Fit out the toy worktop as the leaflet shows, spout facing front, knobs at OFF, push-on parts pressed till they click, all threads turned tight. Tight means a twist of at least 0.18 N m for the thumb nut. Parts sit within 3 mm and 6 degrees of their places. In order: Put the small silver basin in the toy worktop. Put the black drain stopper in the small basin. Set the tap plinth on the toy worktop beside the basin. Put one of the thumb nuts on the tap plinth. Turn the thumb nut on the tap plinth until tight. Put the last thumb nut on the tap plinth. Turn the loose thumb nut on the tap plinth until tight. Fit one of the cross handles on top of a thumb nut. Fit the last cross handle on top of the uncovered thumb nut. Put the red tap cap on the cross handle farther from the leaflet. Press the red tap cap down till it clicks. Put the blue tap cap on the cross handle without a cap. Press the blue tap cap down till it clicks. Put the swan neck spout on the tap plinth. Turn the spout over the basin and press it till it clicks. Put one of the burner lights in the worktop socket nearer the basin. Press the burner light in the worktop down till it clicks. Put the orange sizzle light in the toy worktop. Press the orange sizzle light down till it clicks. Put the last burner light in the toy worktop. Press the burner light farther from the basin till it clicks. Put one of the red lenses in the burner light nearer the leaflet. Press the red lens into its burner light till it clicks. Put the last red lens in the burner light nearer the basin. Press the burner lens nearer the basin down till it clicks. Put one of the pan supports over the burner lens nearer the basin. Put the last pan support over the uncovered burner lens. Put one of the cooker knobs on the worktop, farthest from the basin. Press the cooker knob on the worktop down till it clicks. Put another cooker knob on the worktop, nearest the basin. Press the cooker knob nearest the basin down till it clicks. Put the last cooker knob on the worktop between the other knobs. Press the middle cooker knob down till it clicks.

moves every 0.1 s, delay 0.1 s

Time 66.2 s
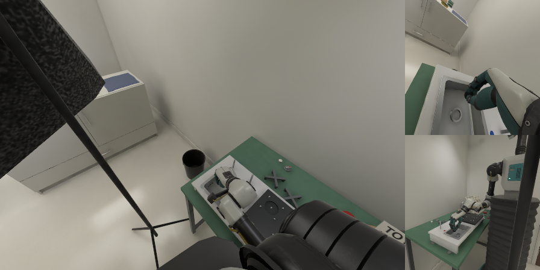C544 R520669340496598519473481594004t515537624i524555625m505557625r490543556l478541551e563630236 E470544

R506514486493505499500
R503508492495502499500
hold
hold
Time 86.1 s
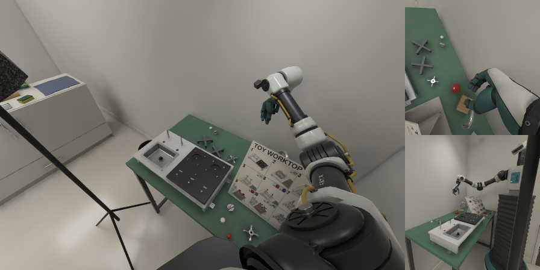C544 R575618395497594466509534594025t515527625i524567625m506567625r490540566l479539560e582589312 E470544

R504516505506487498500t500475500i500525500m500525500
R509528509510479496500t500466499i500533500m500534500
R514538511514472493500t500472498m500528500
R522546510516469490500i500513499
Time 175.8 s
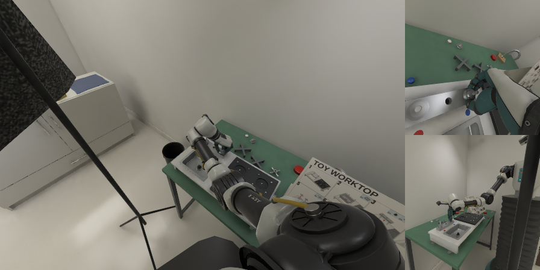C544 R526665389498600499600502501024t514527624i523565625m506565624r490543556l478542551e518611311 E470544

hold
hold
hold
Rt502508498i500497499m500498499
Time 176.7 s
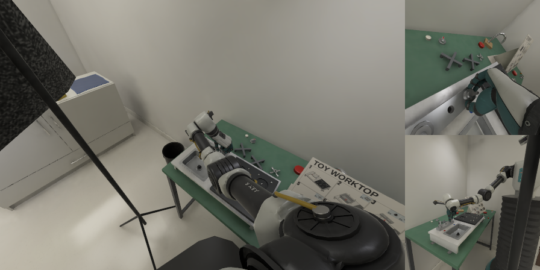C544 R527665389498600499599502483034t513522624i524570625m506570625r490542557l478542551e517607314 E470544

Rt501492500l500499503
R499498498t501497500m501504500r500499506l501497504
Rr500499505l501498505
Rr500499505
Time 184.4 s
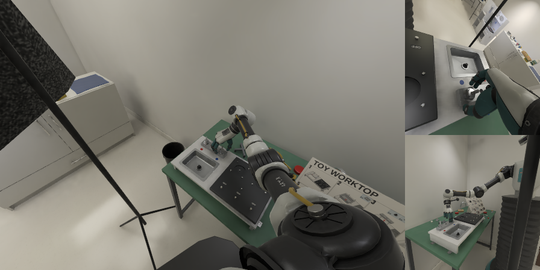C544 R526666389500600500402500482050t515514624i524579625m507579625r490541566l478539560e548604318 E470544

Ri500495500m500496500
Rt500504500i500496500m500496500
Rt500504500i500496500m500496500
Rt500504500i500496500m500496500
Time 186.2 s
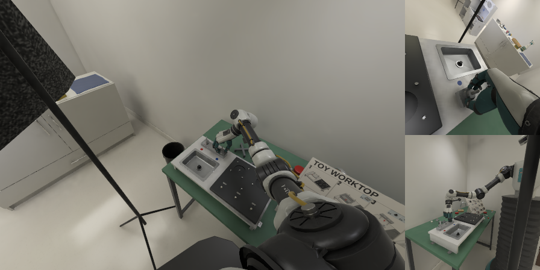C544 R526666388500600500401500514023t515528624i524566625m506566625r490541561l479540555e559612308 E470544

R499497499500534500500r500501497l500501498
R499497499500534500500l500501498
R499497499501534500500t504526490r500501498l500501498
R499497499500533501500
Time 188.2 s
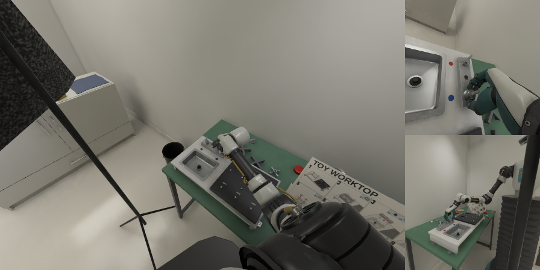C544 R526665388499600500469500595026t511526624i525566625m506568625r490543556l478542551e559625290 E470544

Rt503486500i500514500m500514500r500499502l500500503
Rt503488500i499511500m501511500r500498506l501498505
Rt503493500i499506500m501506500r500499504l500499503
Rt502499500i499501500r501497504l501498505
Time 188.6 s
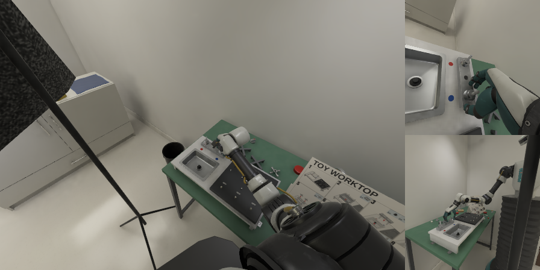C544 R526665389499600500469500595050t514514624i525579625m506580625r490541561l478540555e559625290 E470544

Rm500499500r500498503
Rr500499503
Rr500500502l500500502
R499497499r500500502
R499494499r500500502
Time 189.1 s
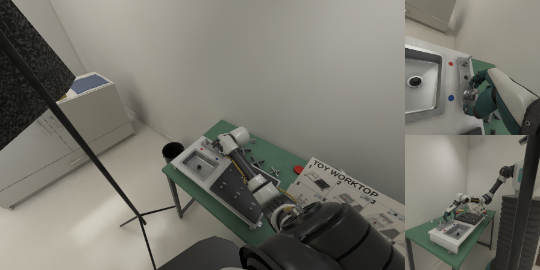C544 R526665388499600500469500595049t515515624i524578625m506579625r490539564l478539559e559625290 E470544

R499489499r500501501
R500483499r500501501
R500478499
R499474499
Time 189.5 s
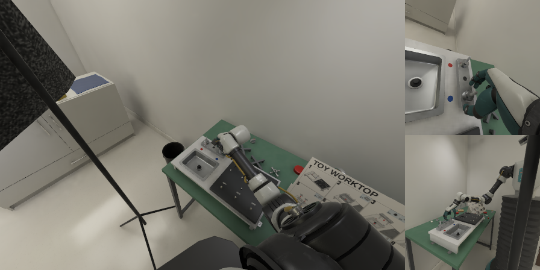C544 R526661388499600500469500595049t515515624i524578625m506579625r490540566l478539559e560623291 E470544

R503475498500501500500
R519482495500506500500
R537491490500512500500
R550502487500516499500
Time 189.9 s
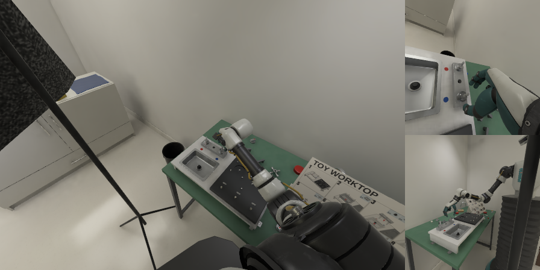C544 R530654387499600500474500597049t515515624i524578625m506579625r490540566l478539559e570620290 E470544

R553508485500517499500
R554513485500518500500
R554513486500518500500
R554514486500518500500
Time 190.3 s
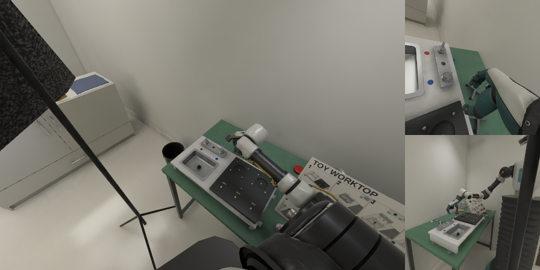C544 R551657382500600500497500600049t515515624i524578625m506579625r490540566l478539559e588609284 E470544

R553514486500518499500
R553514486500518499500
R553514487500518500500
R554514487500518500500
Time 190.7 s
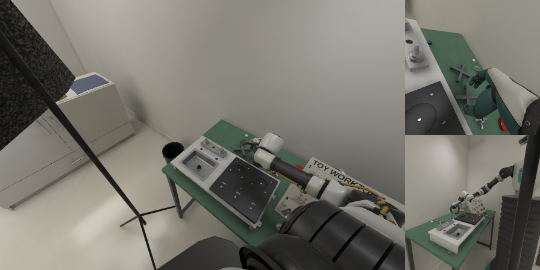C544 R572663377500600500520500598049t515515624i524578625m506579625r490540566l478539559e601595281 E470544

R554515486500519500500
R552516486500518499500
R548518488500517499500
R534519491500513500500
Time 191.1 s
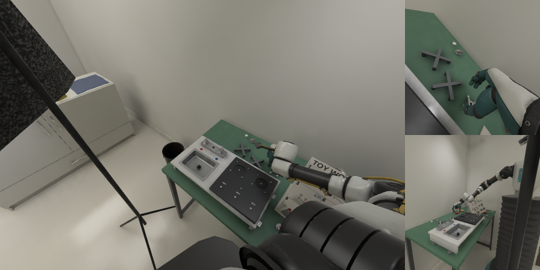C544 R593670372500600500543500590049t515515624i524578625m506579625r490540566l478539559e606587280 E470544

R519518495500508500500
R506511497
hold
hold
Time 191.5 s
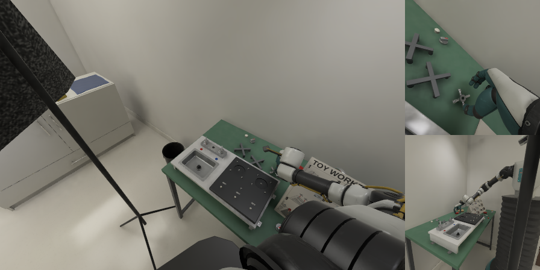C544 R600676370500600500552500585049t515515624i524578625m506579625r490540566l478539559e604593277 E470544

R499498500
hold
R500501500t500505500i500495500m500495500
R501512501
R501523502t500505500m500495500
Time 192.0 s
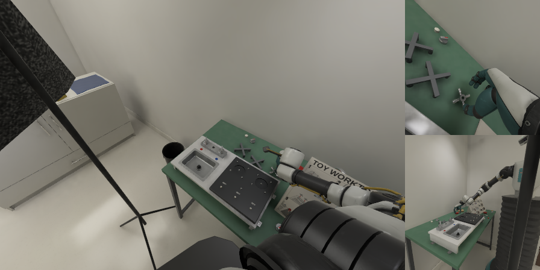C544 R600677370500600500552500585045t515517624i524576625m506576625r490540566l478539559e602596276 E470544

R499526502i499499500m500499500
R498521501t501514498i499493499m500494498r500500498l501500498
R498513500t500506499i499497499m500497499r500500499l501500500
R499507499t501518496i499490499m500490498r500501498l501500498
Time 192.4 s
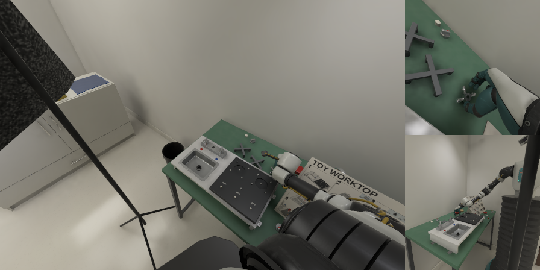C544 R601686371500600500552500586031t515526623i523571625m506571624r490540565l479539559e595607275 E470544

Rt499493501i500503501m500503501r500500501l500500501
Ri501504501m500504502
Rt499489502i501506501m500506502
Rt500495501
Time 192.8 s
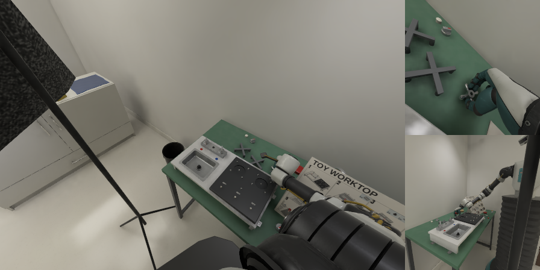C544 R601688371500600500552500586034t515523624i523572625m506572625r490540565l479539559e594607275 E470544

R499499500t500499500i500501500m500501500
Ri500499500m500499500
hold
Rt500505500i500495500m500494500
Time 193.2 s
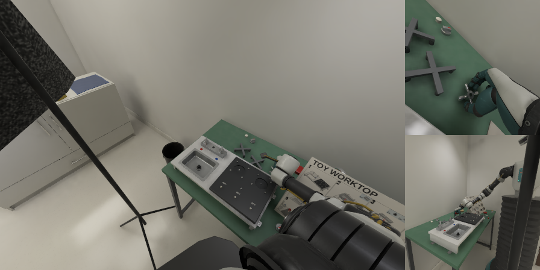C544 R601688371500600500552500586038t515521624i524573625m506573626r490540566l479539559e594608275 E470544

Ri500494500m500494500
Ri500494500m500494500
Rt500504500i500494500m500494499
Rt500499500i500494500m500494499
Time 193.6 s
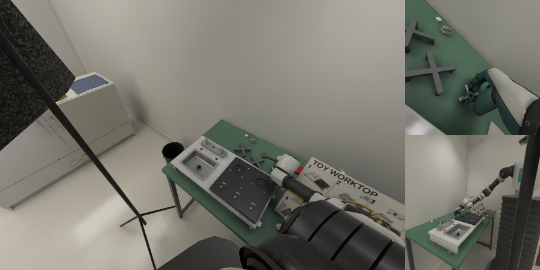C544 R601688371500600500552500586028t515524624i524567626m506567626r490540566l479539559e594608275 E470544

Rt501504499i500498499m500497499
Rt501513497i499495498m500495498r500500498l500500498
Rt502522494i499493497m499493497r500500497
R499497500t502522493i499491497m499491496l501500497
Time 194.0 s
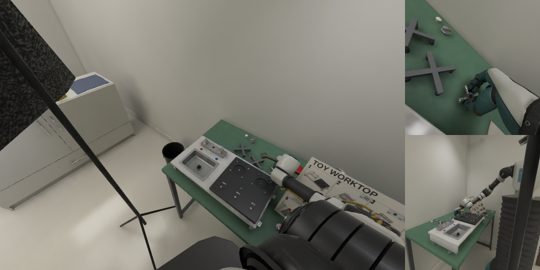C544 R601688371500600500552500586025t515526624i523565625m507565625r490540565l479539558e594608275 E470544

R499494500t502521494i499490497m499490496r500500497
R496488501500499500500r500500497l501501498
R484477507500497500500l500500498
R470467513500495500500r500500497l500500498
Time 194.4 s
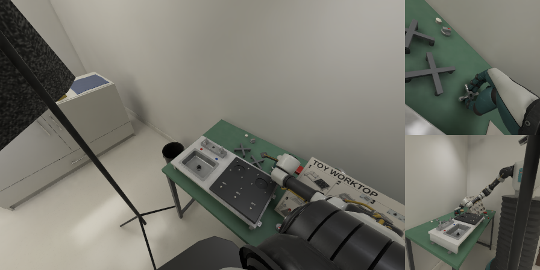C544 R600686371500600500551500586023t515527624i523564625m507565625r490540561l479540556e596605275 E470544

R459466518500494500500
R453470521500493500500m499489496r500501497l500501498
R450474522499493500500
R449476522499492500500
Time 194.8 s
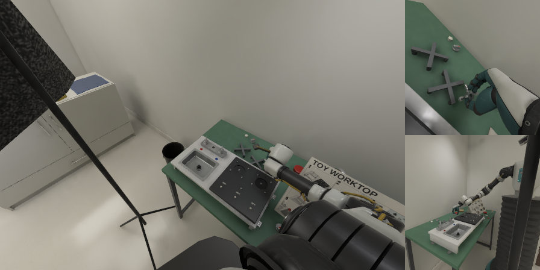C544 R585674378500600500544500590023t515527624i523564625m507565625r490540558l479540553e592607280 E470544

R450476521500492500500t501520494r499501499l500501498
R450477520500492500500
R449477520500492500500
R449477520500492500500r500501499
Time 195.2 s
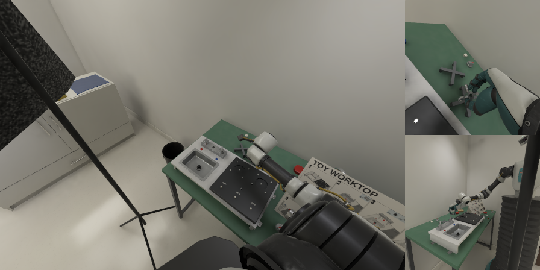C544 R566665386500600500534500594022t515527624i523564625m507565625r490541557l478542551e579616286 E470544

R449477520501491500500
R448478519501491500500
R449479518500491500500
R449478518500491500500
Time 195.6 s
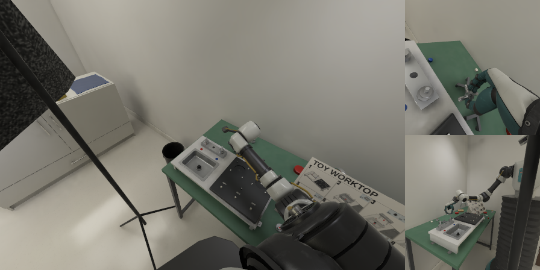C544 R546657394500600500523500597022t515527624i523564625m507565625r490542556l478542551e561621294 E470544

R449478518500490500500
R448479517500490500500
R448479516500490500500
R448480515501490500500
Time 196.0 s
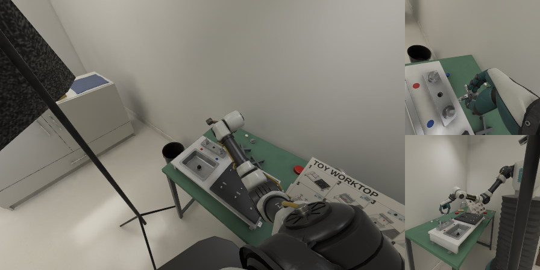C544 R526650402500600500510500599022t515527624i523564625m507565625r490542556l478542551e542620303 E470544

R447486514501489500500
R451495512501490500500
R467507507500493500500
R485515502500496500500
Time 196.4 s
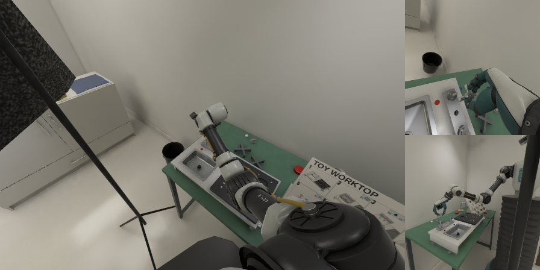C544 R507646407501600500496500600022t515527624i523564625m507565625r490542556l478542551e527616307 E470544

R497513499
hold
hold
hold
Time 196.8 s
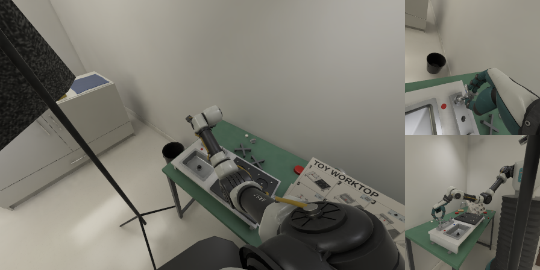C544 R505651408501600500494500600022t515527624i523564625m507565625r490542556l478542551e527616307 E470544

hold
hold
R501500498502500501500
R501502497504499502500
R502505496505499503500
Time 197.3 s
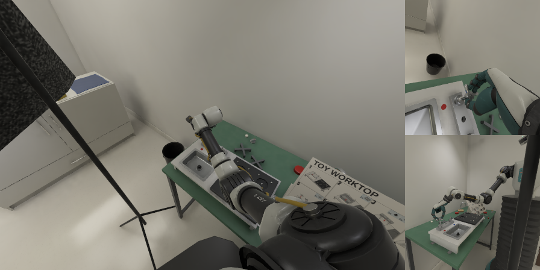C544 R505651408499600502494498600022t515527624i523564625m507565625r490542556l478542551e528618306 E470544

R501505497505499503500
R500504498
R499503498502500500500
R499503499
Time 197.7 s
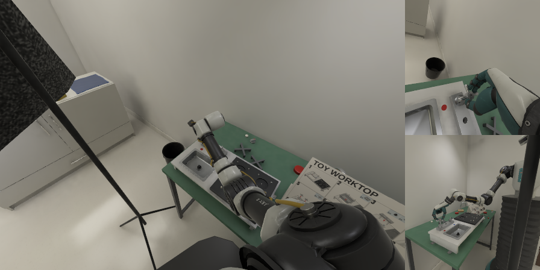C544 R505653407497600507493493599022t515527624i523564625m507565625r490542556l478542551e529620303 E470544

R499503499
R500501499
hold
hold
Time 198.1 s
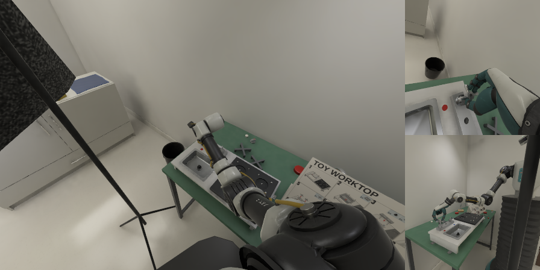C544 R505655407497600507493493599022t515527624i523564625m507565625r490542556l478542551e529620303 E470544

R500508499
R500516498t501520494i500492498r500501499
R499517498
R499508499
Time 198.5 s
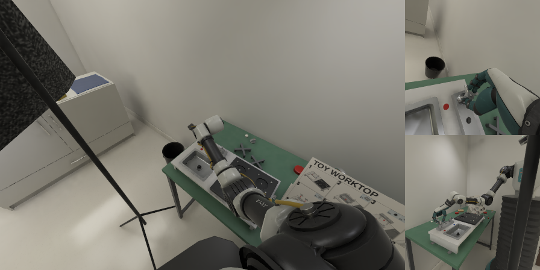C544 R506660407497600507493493599023t515527624i524564625m507565625r490543556l478542551e529620302 E470544

R500502499
hold
hold
Rt500510498i500496499m499494498
R499498499t500499500i500499500m500499500
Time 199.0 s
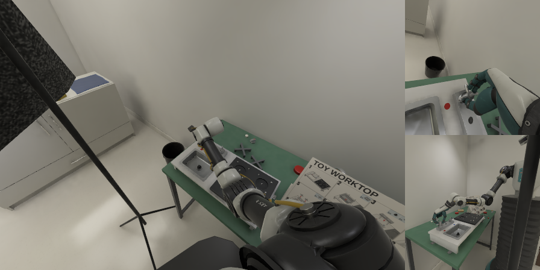C544 R506661407497600507493493599023t515527624i524564625m507565626r490543556l478542551e529621302 E470544

R499497499t500498500i500502500m500502500
R499496498t500496500i500505500m500504500
R500493498t500491500i500512500m500512499r500499502l500499501
R500490498t500488500i500514500m499514499r500498506l501497503
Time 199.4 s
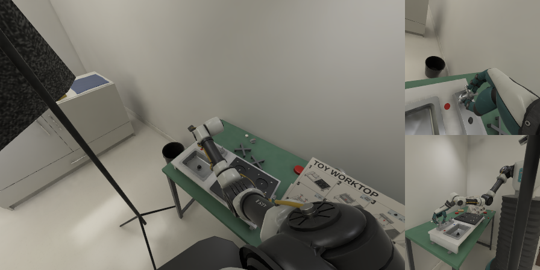C544 R505660407497600507493493599030t514523624i524568625m507568626r490543556l478542551e529620302 E470544

R500486499t500493500i500509500m500509500r500499504l501498505
R502483497r500497504
R514481488500505500500r500499505l500500502
R528483477499510500500m500499500l500501503
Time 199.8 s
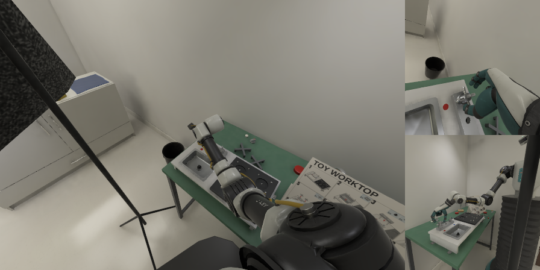C544 R506655407497600507493492599049t514515624i524579625m507579626r490540561l479539556e531621302 E470544

R538489467499513500500
R541494463499514500500r500500502l500500503
R541500461498515500500r500500501
R540501461498515500500
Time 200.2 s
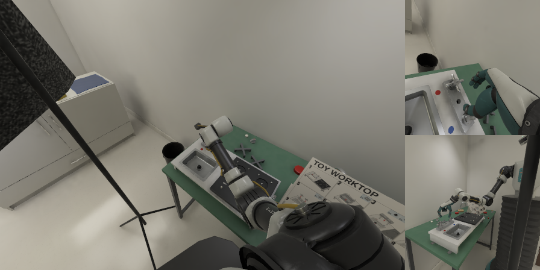C544 R520652395498600507511493599049t514515624i524579625m507578625r490540565l478540559e545626292 E470544

R538502459498514499500
R537501458499514499500
R535501457499514500500
R534501456499514500500
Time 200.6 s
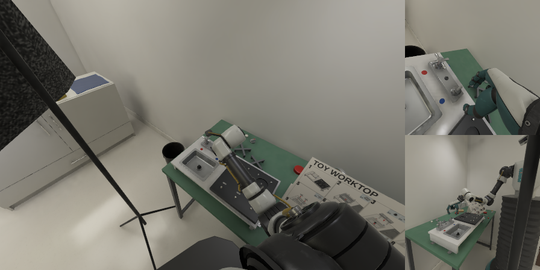C544 R535653379500600506530495595049t514515624i524579625m507578625r490540566l478539559e562627280 E470544

R532502454498514500500
R531502452498514500500
R528502451498513500500
R525502452498512500500
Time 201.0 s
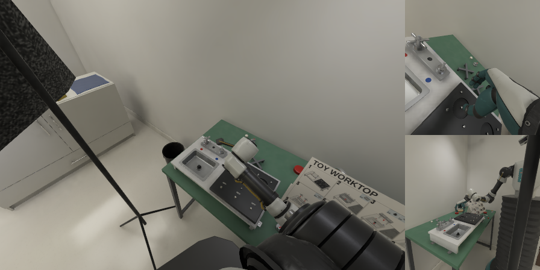C544 R548654362500600504547496588049t514515624i524579625m507578625r490540566l478539559e581621269 E470544

R519502461498510500500
R513501471498507500500
R506500485
hold
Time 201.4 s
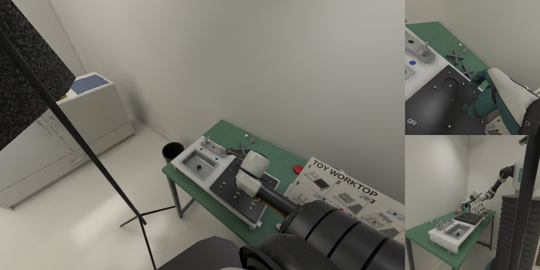C544 R555655348500600503557498582049t514515624i524579625m507578625r490540566l478539559e593612263 E470544

hold
hold
hold
hold
